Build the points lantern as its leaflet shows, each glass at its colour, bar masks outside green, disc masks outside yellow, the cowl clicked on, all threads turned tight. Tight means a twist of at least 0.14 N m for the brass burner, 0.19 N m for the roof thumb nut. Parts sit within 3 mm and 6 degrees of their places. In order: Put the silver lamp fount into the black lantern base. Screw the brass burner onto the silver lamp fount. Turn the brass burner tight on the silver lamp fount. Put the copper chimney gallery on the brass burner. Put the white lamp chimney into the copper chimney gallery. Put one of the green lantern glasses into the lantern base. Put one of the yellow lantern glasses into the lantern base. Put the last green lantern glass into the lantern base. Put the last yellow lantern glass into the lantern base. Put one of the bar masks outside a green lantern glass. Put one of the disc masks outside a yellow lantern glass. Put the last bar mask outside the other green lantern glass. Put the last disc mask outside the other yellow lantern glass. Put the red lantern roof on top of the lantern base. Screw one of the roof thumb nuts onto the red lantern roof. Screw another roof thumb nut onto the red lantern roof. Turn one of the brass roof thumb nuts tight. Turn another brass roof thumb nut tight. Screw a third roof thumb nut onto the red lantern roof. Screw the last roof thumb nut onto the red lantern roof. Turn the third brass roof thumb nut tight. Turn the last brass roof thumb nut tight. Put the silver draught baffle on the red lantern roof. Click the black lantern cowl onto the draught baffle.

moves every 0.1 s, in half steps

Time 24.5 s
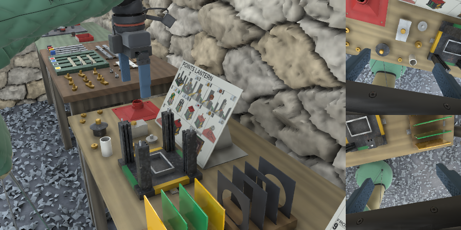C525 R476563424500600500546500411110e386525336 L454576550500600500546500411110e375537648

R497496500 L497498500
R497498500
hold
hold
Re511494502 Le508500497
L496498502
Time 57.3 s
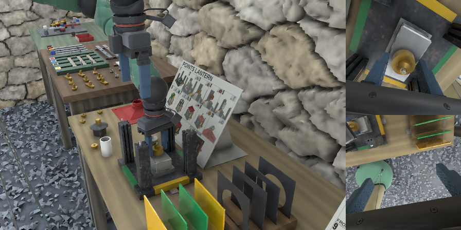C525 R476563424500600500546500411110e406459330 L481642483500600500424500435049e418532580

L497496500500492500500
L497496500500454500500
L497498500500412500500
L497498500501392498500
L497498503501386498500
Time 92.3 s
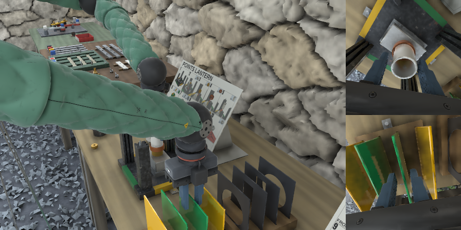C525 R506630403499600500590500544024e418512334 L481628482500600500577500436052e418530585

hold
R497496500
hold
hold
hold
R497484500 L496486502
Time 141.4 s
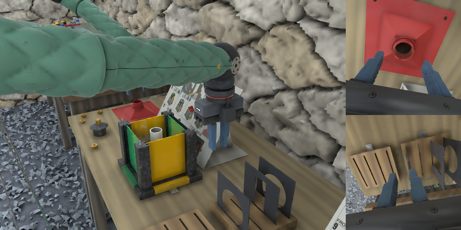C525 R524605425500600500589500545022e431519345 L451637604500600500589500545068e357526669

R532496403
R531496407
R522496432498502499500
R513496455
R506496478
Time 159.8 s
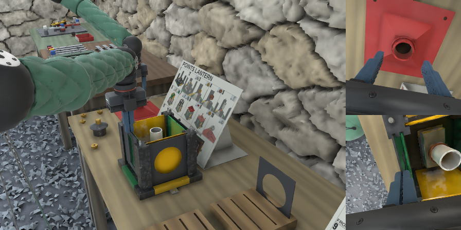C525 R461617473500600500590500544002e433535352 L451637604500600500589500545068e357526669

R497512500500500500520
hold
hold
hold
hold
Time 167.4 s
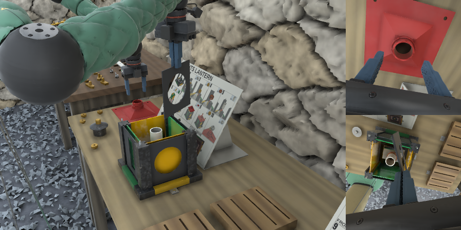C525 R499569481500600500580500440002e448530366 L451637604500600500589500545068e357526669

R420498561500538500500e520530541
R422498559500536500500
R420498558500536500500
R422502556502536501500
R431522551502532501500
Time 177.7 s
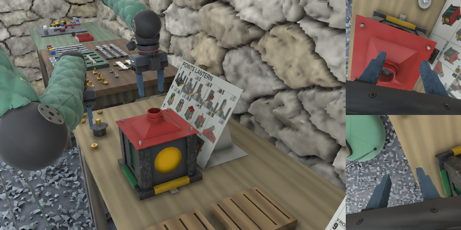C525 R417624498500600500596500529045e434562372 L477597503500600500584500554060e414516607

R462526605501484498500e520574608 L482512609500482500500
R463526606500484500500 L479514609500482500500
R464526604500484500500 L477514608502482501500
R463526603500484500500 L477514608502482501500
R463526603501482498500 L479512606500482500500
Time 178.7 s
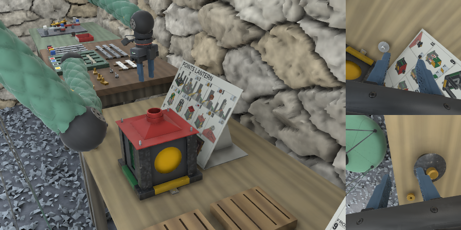C525 R399640555500600499582500557045e437592433 L468605561500600500562500578045e386518649

R464526602503484500500 L482512599500484500500e453498544
R464526602502484501500 L484508576502488501500e463498534
R467524599500484500500 L488504553502490501500e473504522
R472518574501488498500 L495502524e489510506
R482510551503492500500 Le501502498
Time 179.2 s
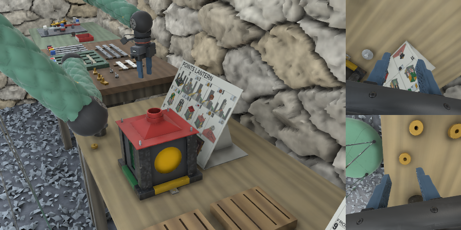C525 R391646579500600499574500567045e433595459 L466607577499600500555501583045e376517658

R493504523
hold
hold
hold
hold
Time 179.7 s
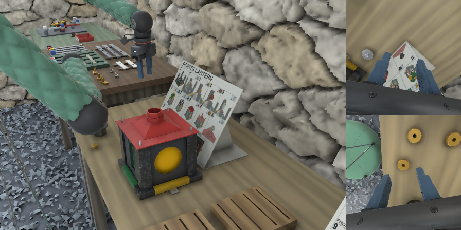C525 R391647581500600500574500568045e432596462 L466607577499600500555500583045e376517658

hold
L498496496
R500498497 L500496494
hold
hold
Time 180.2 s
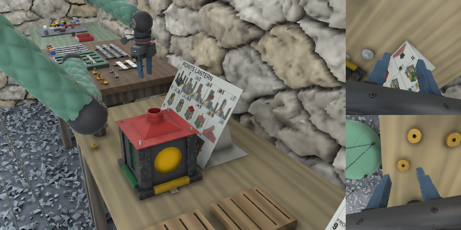C525 R391647581500600500574500568045e432596462 L466607576499600500555500583045e377517658

hold
R500498497
R500506497
R500522497
R498534496
R498542496
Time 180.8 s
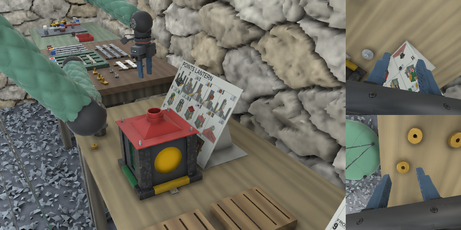C525 R391651581500600500574500568045e431597461 L466607576499600500555500583045e377517658

R497544497
R498538499
R498528499
R500514497
R500504497
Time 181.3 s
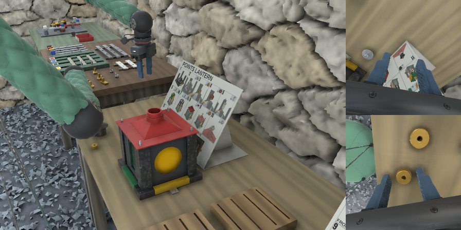C525 R391661581500600500574500568045e428599461 L466607576499600500555500583045e377517658

hold
R498498499500500500460
R498496499500500500460
R498496499500500500460
R500498497500500500476
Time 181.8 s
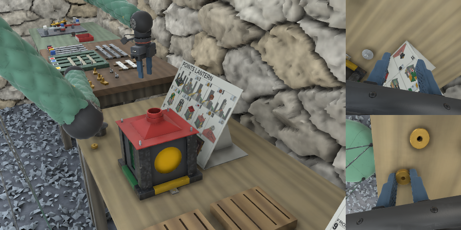C525 R391661581500600500574500568023e428599461 L466607576499600500555500583045e377517658

R500494497
R501478496500498500500
R505458494
R519434482500492500500
R535420467500486500500
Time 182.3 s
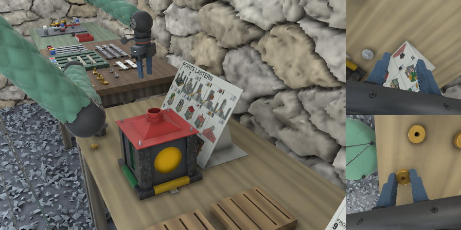C525 R393653579500600500572500570023e432596459 L466607576499600500555500583045e377517658

R552424450500480500500
R563436441500474500500
R568444435500472500500
R569448433500472500500
R572450433500470500500
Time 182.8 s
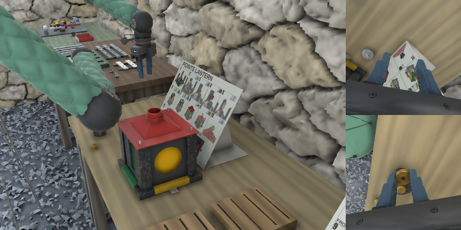C525 R409636564500600501554499584023e447583444 L466607576499600500555500583045e377517658

R572452433500470500500
R573454431498470499500 L498498499
R573456431498470499500
R573456431500470500500
R572456433499470502500 L496500499
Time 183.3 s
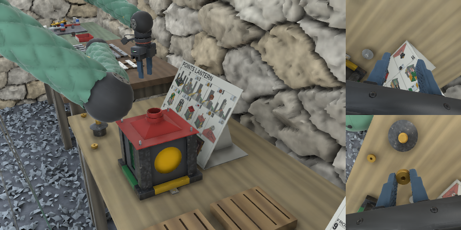C525 R429625546500600501528499596023e457566423 L466607576499600500555500583045e377517658

R572456433499470502500 L492516501
R573458431500470500500e521430428 L480534504
R572458433500472500500e517430432 L454550513
R574456434498470499500 L426556518
R574454434498470499500 L405554523
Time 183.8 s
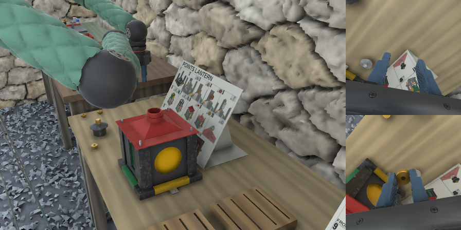C525 R449614527500600500501500600023e462547403 L457618578499600500555500583045e371522661

R569456436500470500500 L401542525
R573456431500470500500 L394540527
R573456431500470500500 L397538524
R575456433498470499500 L397540524
R575456433498470499500 L397540527e434514530
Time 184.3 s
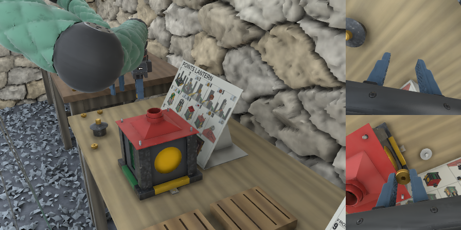C525 R469603509500600500473500596023e460532384 L431629585500600500555500583045e352527671

R571458434500470500500 L400538527e432512529
R575458433500470500500 L397540527e429514526
R576470431500470500500 L397540527e429514523
R576482431500468500500 L397540527e431512522
R575506430500468500500 L398540525e429512520
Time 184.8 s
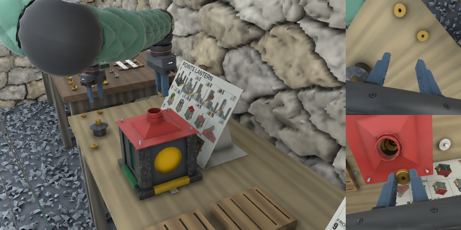C525 R489595491499600500447499585023e455520370 L405640592500600500555500583045e332530679

R573524431500470497500 L405536523e433510516
R572538433500470497500 L423528518e447506512
R567542439498472499500 L448518513e468504506
R549536456500480500500 L473508506e487504502
R531522471500488500500 Le503500500
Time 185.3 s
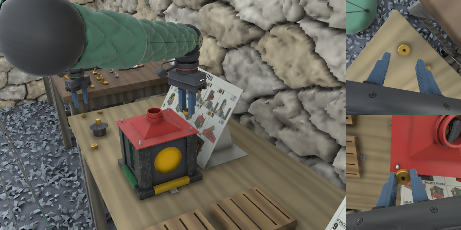C525 R507604474499600500428499569023e451519365 L388647596500600500555500583045e319531682

R513508485498492499500
R501498496
hold
hold
R497496500
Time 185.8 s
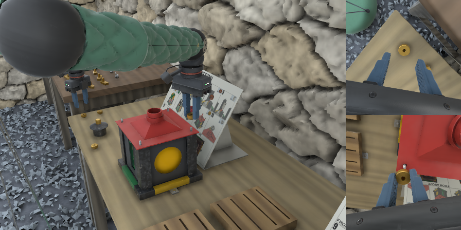C525 R509606473500600500426500567023e451519364 L388647596499600500555500583045e319531682

hold
L499500502
L497500503
hold
hold
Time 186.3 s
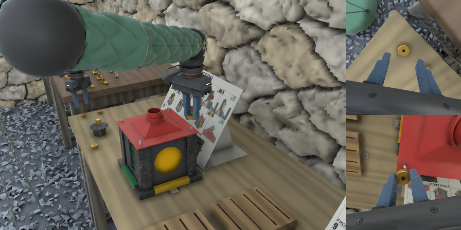C525 R509606472500600500426500567023e451519364 L388647596499600500555500583045e319531682

hold
R497508503 L497514500
R496522505 L499530502
R496530505 L499542502
R496528505 L499546502
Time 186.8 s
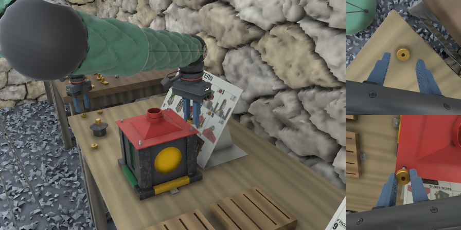C525 R509611473500600500426500567023e451521366 L388654596499600500555500583045e319534681

R496522505 L497542500
R496516502501500498500 L497532500
R497512500 L496520499e514508493
R497512500 L497510500
R497506500
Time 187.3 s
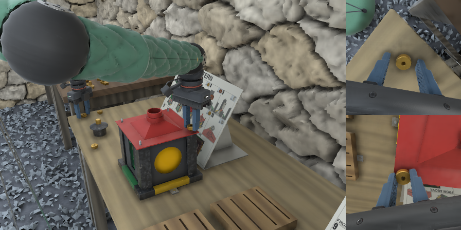C525 R509616473500600500426500567023e451522367 L388661596499600500555500583045e321538679

R497500500
L499498502498500499460
L499498502498500499460
L497498500500500500460
L498498499500500500475
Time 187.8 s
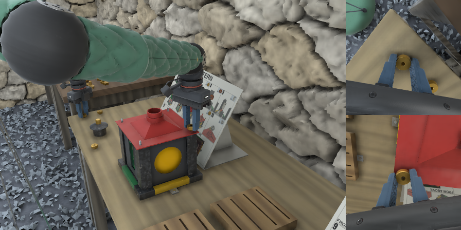C525 R509616473500600500426500567023e451523367 L388661596499600500555500583025e321538679

L498494499
L498478499
L502458494501498498500
L513438479501488498500
L523428459500478500500e532490496
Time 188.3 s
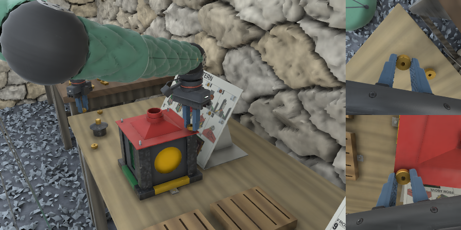C525 R509616473500600500426500567023e451523367 L390651593500600500550500586025e321536680

L534436442500470500500e552502487
L543450429500466500500e564518476
L543462426500464500500e565528469
L543464426500462500500e564530466
L543462426500462500500e567530463
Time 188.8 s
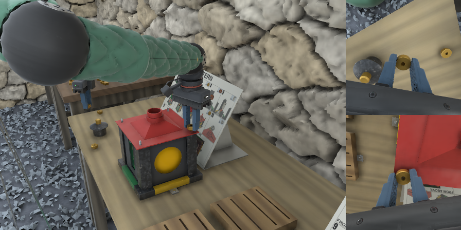C525 R509616473500600500426500567023e451523367 L400640576500600500523500597025e335540674

L543462426500464500500e567530460
L543464426500464500500e565530459
L543464426500462500500e564532455
L542464428498462499500e563528452
L545462425498462499500
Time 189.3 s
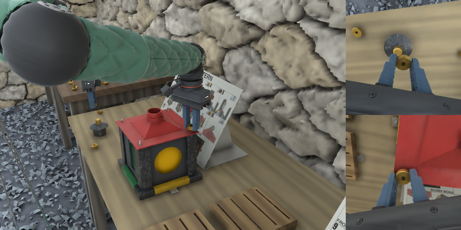C525 R509616473500600500426500567023e451523367 L414630554500600500485500599025e351548663

L546462426501464498500
L543464426501464498500
L542464428500464500500
L545462428498462499500e561520439
L545462428498462499500e562518435
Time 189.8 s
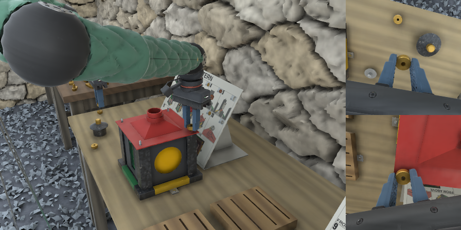C525 R509616473500600500426500567023e451523367 L426621535500600500453500588025e367555648

L542464428500464500500e559518435
L542464428500464500500
L543462426501464498500
L543462426501462498500
L543462426498462499500
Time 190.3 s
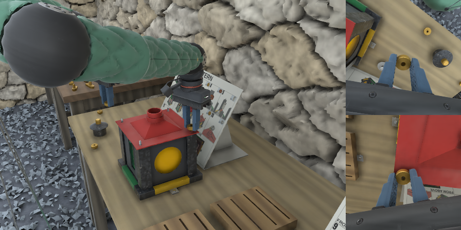C525 R509616473500600500426500567023e451523367 L438612515499600501425499567025e382560630

L543464429498464499500
L543466429500464500500
L543472426500462500500
L542480428500464497500
L532492443500472497500
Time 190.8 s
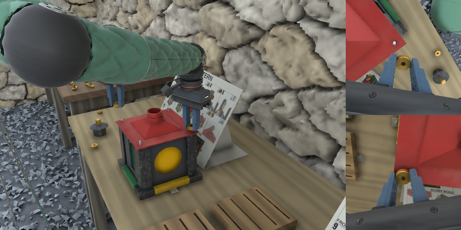C525 R509616473500600500426500567023e451523367 L450605496500600500408500539025e393563609

L523496462500478500500
L511498481500488500500
hold
hold
L496498502
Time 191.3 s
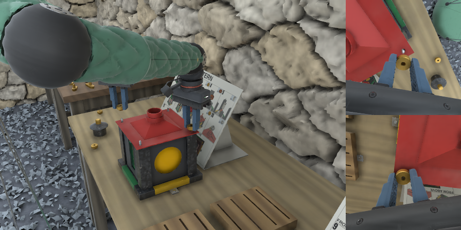C525 R509616473500600500426500567023e451523367 L453605492500600500405500532025e395564603

hold
hold
L497510500
L497522500
L497530500
L497528500
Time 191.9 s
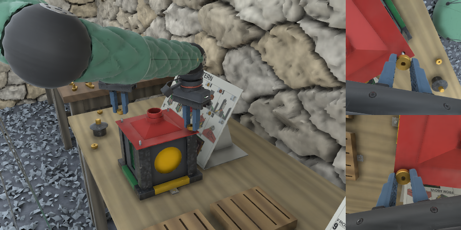C525 R509616473500600500426500567023e451523367 L453610492500600500405499532025e394566603

L497522500
L497516500
L497514500
L497514500
L497508500
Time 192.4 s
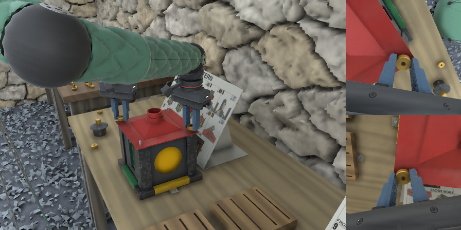C525 R509616473500600500426500567023e451523367 L453615492500600500405500532025e393568603

hold
hold
R497500500500544500500 L497500500500544500500
R497500500500590500500 L497500500500588500500
R497500500500610500500e504514511 L497500500500610500500
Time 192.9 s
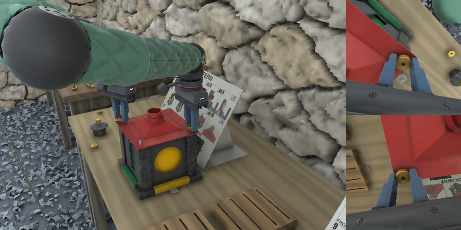C525 R509616473500600500458500591023e451524367 L453616492500600500425500566025e395563604

R497500500500612500500 L497500500500612500500
R497500500500612500500 L497500500500610500500
R497500500500612500500 L498500499500610500500
R497500500500610500500e502516510 L498500499500610500500
R499500502500610500500 L498500499498610499500
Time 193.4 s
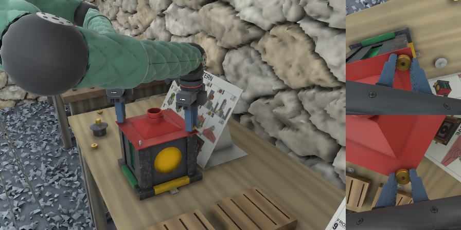C525 R509616473500600500554500584023e450526366 L453616492500600500515500599025e403548607

R497500503500612500500 L498500499498612499500
R497500503500610500500 L498500499500610500500
R499500502500610500500e502516510 L497500497500610500500
R499500502498610499500 L498500496500610500500
R499500502498612499500 L498500496499612502500
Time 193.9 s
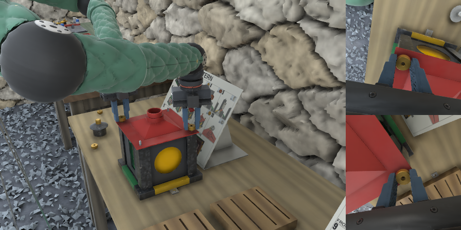C525 R509616473500600499600500510023e449529366 L453616492500600501587500549025e409535607

R499500502501610498500 L497500497497608500500
R499500502501610498500e502516510 L497500497497608500500
R499500502498612499500 L495500496499612502500
R499500502498610499500 L495500496500612500500
R499500502500610497500 L495500496500610500500
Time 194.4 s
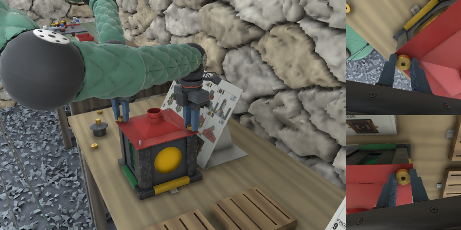C525 R509616473499600499554500416023e448532366 L453616492500600500583500445025e413524606

R499500502500610497500 L495500496499608502500
R499500502498610499500e502518513 L495500496499610502500
R499500502498610499500 L494500498499610502500
R499500502498610499500 L494500498500610500500
R499498502498608499500 L494500498500608500500
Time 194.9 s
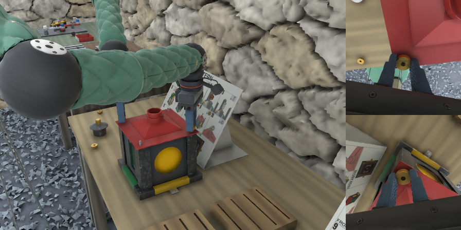C525 R509616473499600500459500409023e446535366 L453616492500600500499500400025e416515604

R499498502498612499500e501518511 L494500498499610502500
R499498502498612499500 L494498498499612502500
R499498502498610499500 L496498499500604500500
R499498502498612499500 L496498499500578500500
R497498500500604500500 L496498499500546500500
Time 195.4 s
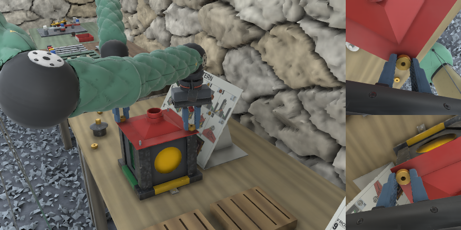C525 R509616473500600500401500485023e444539366 L453616492500600500425500434025e418508602

R497498500500576500500 L496498499500520500500
R497498500500546500500e504510511
R497498500500520500500
R497498500500508500500
hold
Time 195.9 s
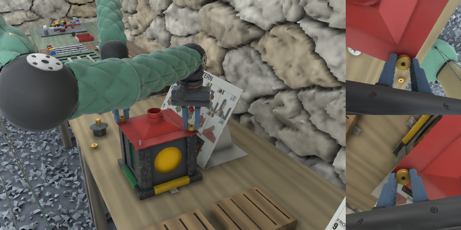C525 R509616473500600501401500516023e444540366 L453616492500600500421500439025e418508601

hold
R497498500500500500513 L496500499500500500511
hold
hold
hold
R499496502500492500500 L496496502500492500500
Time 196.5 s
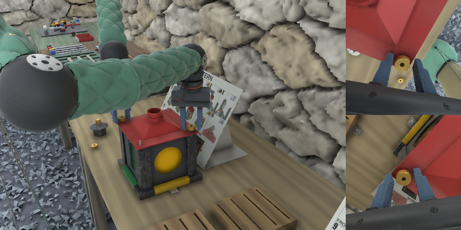C525 R509616473500600501401499516036e444540366 L453616491500600500421500439036e418508601

R497496503500454500500 L497496503500454500500
R496496502498412499500 L497496503500412500500
R497496500498392499500 L496498502500392500500
R499496502500388500500e513488509 L497496500500388500500
R497496500502388501500 L497498500500388500500
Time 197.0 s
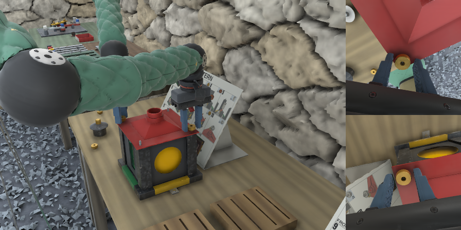C525 R509616473500600500416500445036e445537366 L453616492500600500483500401036e416513603

R497496500500388500500 L497498500500386500500
R497498500500388500500 L497498500500386500500
R497496500500386500500 L499498502501386498500
R498494499500386500500e512490511 L497498500501388498500
R497496500500386500500 L496498499500386500500
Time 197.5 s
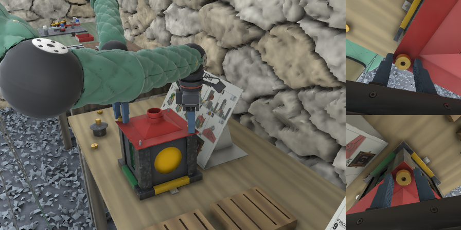C525 R509616473500600500493500400036e447534366 L453616492500600500569500427036e414522605

R499496502500386500500 L497496500500386500500
R496498502500386500500 L496498502500386500500
R497496500500388500500e512492511 L496498502501388498500
R497496500500388500500 L497498500501388498500
R499496502500388500500 L497496500501388498500
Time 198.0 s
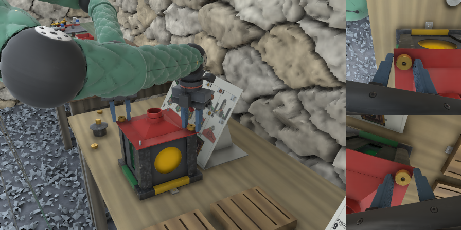C525 R509616473500600500589500454036e448530366 L453616492500600500594500533036e410533607

R497496503500388500500 L497496500500388500500
R497496500500388500500 L497498500498390499500
R497496500500388500500e512492511 L496498502501388498500
R497496500500386500500 L496498502501386498500
R497496500500386500500 L497498500500386500500
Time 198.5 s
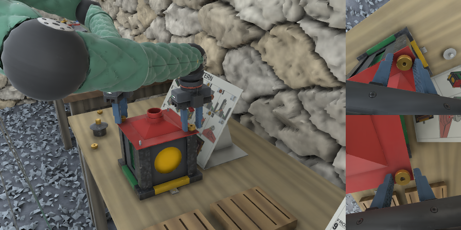C525 R509616473500600500585500552036e450527366 L453616492500600500520500598036e404546608

R497496500500388500500 L499498502500386500500
R497496500500386500500 L497498500501386498500
R497496500500388500500e511492512 L497498500501390498500
R497498500500386500500 L497498500500388500500
R499496502500388500500 L497496500500388500500
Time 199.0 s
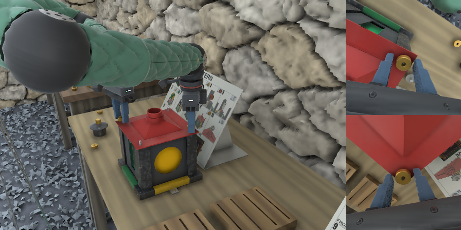C525 R509616473500600500498500600036e451524367 L453616492500600500426500567036e397560605

R496498502500392500500 L497498500500392500500
R497494500500422500500 L497498500501422498500
R497496500500454500500 L497498500501454498500
R497496500500482500500 L497496500500482500500
L497498500500494500500
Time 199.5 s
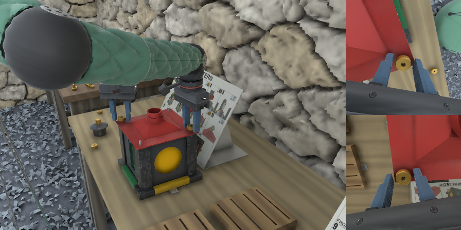C525 R509616473500600500441500581036e451523367 L453616492500600500401500512036e391570602

R496496502500500500500
R496498502500500500464 L497496500500500500464
hold
hold
hold
